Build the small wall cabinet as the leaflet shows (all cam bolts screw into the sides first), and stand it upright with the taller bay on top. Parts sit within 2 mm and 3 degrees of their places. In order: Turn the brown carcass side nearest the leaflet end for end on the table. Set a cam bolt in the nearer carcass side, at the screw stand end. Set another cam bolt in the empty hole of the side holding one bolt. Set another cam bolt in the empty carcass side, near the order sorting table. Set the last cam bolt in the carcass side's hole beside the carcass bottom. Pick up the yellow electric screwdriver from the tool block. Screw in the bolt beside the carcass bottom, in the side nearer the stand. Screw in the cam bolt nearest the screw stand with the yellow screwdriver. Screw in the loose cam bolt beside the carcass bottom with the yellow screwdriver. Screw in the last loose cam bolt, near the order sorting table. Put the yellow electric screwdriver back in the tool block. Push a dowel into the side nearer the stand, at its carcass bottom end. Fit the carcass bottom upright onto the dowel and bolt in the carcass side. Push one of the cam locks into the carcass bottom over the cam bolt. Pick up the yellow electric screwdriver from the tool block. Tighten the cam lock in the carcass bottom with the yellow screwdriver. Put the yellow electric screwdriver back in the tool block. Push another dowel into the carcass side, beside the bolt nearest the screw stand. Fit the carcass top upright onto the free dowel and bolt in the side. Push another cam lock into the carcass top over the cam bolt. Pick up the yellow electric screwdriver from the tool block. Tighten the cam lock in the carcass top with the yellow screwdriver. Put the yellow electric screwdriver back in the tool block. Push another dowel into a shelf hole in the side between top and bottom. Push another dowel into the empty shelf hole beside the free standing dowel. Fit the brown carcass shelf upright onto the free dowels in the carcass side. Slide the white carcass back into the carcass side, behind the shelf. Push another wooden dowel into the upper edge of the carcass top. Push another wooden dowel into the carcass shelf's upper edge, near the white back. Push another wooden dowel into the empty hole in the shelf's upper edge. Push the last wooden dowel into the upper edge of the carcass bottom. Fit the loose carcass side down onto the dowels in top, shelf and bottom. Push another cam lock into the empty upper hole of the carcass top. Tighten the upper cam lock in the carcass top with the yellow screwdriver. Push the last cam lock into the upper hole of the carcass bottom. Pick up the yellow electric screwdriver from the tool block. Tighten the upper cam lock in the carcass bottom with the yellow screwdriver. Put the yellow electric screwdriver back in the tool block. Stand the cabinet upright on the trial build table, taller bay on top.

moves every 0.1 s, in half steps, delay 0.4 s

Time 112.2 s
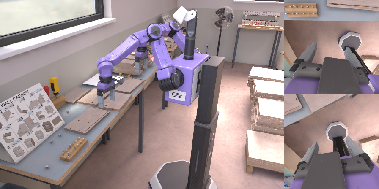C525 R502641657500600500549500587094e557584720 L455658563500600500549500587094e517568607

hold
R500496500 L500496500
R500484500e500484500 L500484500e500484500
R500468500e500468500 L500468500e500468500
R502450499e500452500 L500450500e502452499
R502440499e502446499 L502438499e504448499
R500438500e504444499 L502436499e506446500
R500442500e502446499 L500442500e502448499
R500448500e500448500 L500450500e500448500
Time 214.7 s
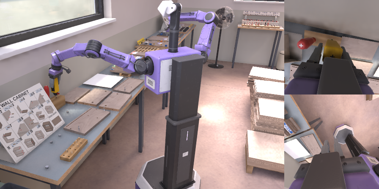C525 R564625775500600499587500452019e626565719 L348674661475597508531500595059e432595616

L502498499500500500460
L502500499498500501460
L500500500498500501460
L500500500500500500490
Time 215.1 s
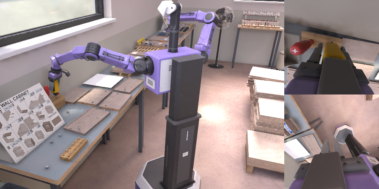C525 R564625775500600499587500452019e626565719 L347679661476597508530499595059e430599616

L500500500500500500490
L500500500500500500490
hold
hold
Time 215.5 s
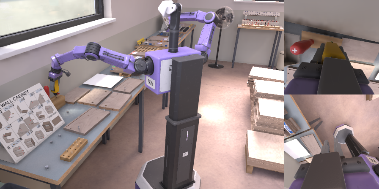C525 R564625775500600499587500451019e626565719 L347678661475597508530500595046e430598617

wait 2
L500478500
L500458500
L500436500
L502432499
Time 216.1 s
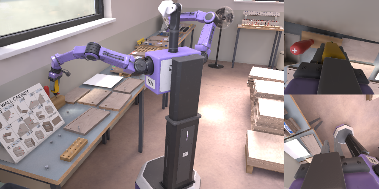C525 R564625775500600499587500452019e626565719 L347678661475597508530500595046e430599617

L504428499
L502430499
L500436500
L500446500
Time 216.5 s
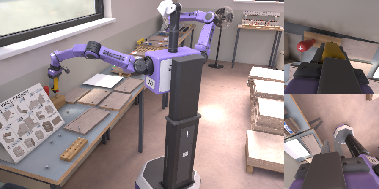C525 R564625775500600499587500452019e626565719 L347670661476597508530500595046e431595616

L503462501
hold
hold
hold
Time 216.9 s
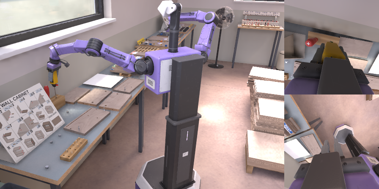C525 R564625775500600499587500452019e626565719 L347661661476597508530500595046e433592616

L500498500
L505496503500502500500
L525486519501512502500e506492486
L552476540501526502500e513482475
L583472564500542500500
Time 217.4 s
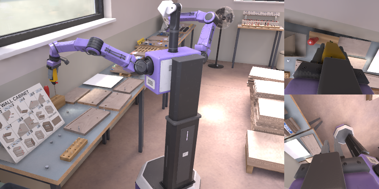C525 R564625775500600499587500452019e626565719 L347657661476597508530500595046e433591616

L605476580500552500500
L619482592500558500500e528462489
L625488597500560500500e534452508
L627490596499562498500e534448523
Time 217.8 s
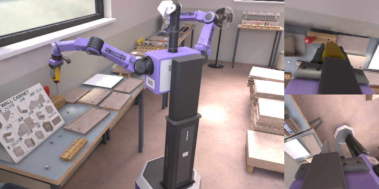C525 R564625775500600499587499452019e626565719 L352655665476596510539500592046e435589614

L627494596499562498500e529460525
L627496596499562498500
L627498596502562499500
L627498596502564499500
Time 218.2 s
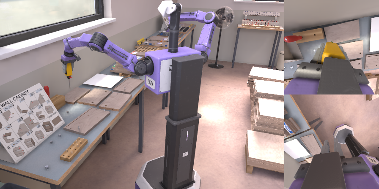C525 R564625775500600499587499451019e626565719 L372653681480596518568501574046e440583612

L629498596502564499500e494500529
L629498596499562498500e491502538
L629498596499562498500e492504549
L628498594500562500500e495504558
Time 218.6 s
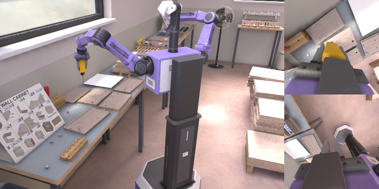C525 R564625775500600499587500452019e626565719 L396652700489596524592501540046e444577617

L628500594502564499500
L628498594502562499500
L628498594501562497500
L628498594499562498500
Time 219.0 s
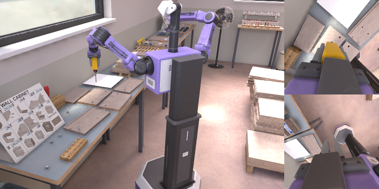C525 R564625775500600500587500452019e626565719 L416652714497597525600501508046e443577622

L626500592500562500500
L623500589502560499500
L614498582502556499500e519522586
L594498567501546497500
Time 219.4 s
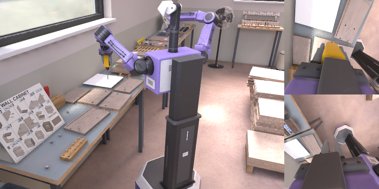C525 R564625775500600500587500452019e626565719 L437652731507597525596501471046e444577635

L571498551501534497500
L541498529501520497500
hold
hold
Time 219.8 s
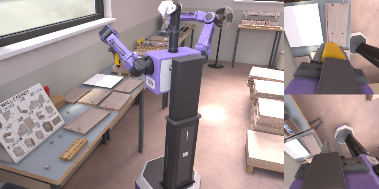C525 R564625775500600499587500451019e626565719 L458653746515597520579501439046e447579651

hold
L500498500
B500500499
B500500495
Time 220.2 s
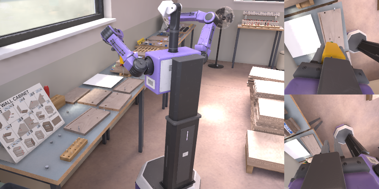C525 R564625775500600499587500452019e626565719 L465653751518597519572500430046e449581659

B500500486
B500500475
R504500499 L504496499 B500500464
L504496501 B500500454
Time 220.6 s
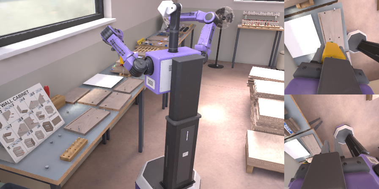C525 R565625775500600499587500451019e627565718 L465653751518597519571500430046e449582659

L504496501 B500500445
R504500499 B500500437
R504500499 L502498499 B500500431
L502498499 B500500426
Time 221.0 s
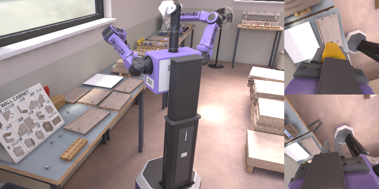C525 R574625774500600499583499445019e631565714 L474653758520597517566500425046e451582666

Re507504502 B500500421
L504496499 B500500418
B500500416
B500500415
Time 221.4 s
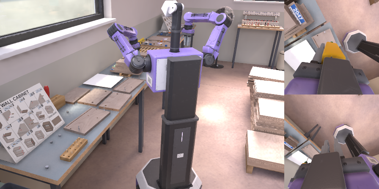C525 R603625768500600499570500428019e646565696 L501653774523597513549500413046e459582690

B500500416
B500500418
B500500422
B500500427
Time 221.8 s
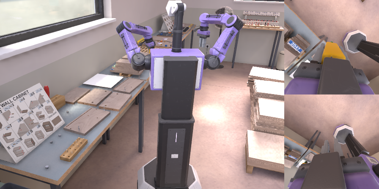C525 R632625753500600499551500414019e658566674 L535653784525597507526500404046e474581712

L497498499 B500500434
B500500441
B500500450
B500500459
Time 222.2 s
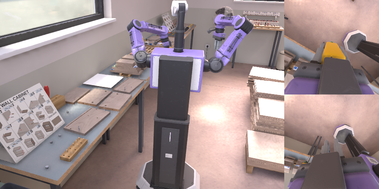C525 R653625736500600499532500405019e662566656 L564653785526597502506500400046e488581726

B500500469
R496498501 L496498501 B500500479
B500500489
L494498502 B498500497
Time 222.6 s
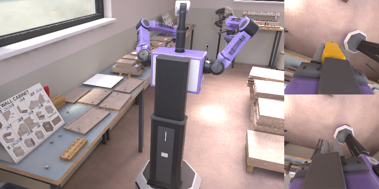C525 R668625720499600500517500401019e663566638 L587653783526597498490500400046e504581737

R496500501 B492500500
B484500501
B477500501
B470500500
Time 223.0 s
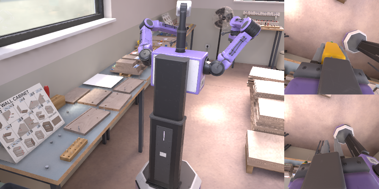C525 R672625714499600500511500401019e663566631 L595653781526597496485500401046e510582740

B463500500
B456500500
B450500500
B444500500
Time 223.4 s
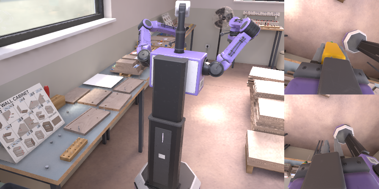C525 R667625707500600499511499401019e659565623 L591653774526597496485500401046e506582732

B439500500
B435500500
B432500500
B429500500
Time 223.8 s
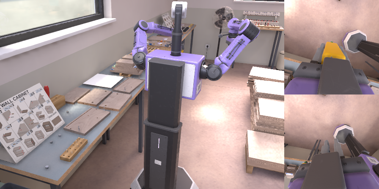C525 R659625689500600499511499401019e650565605 L582653756526597496485500401046e498582714

B426500500
R499498498 B424500500
B424500500
B424500499
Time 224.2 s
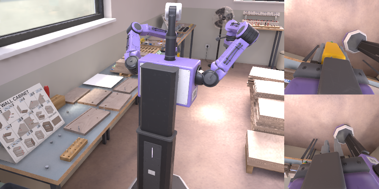C525 R648625666500600499511500401019e641565586 L571653733526597496485500401046e489582696

B425500499
L500498500 B426500500
B429500500
B432500500
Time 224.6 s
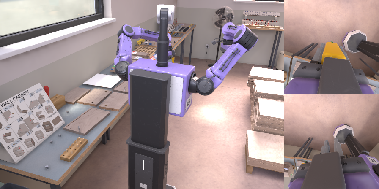C525 R635625638500600500511500401019e628565558 L558653705526597496485500401046e476582668

B436500500
B441500500
B446500500
B451500500
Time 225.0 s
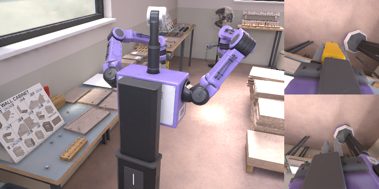C525 R620625607500600500511500401019e612565524 L544652674526597496485500401046e460581634

B457500500
B464500500
B471500500
B478500500
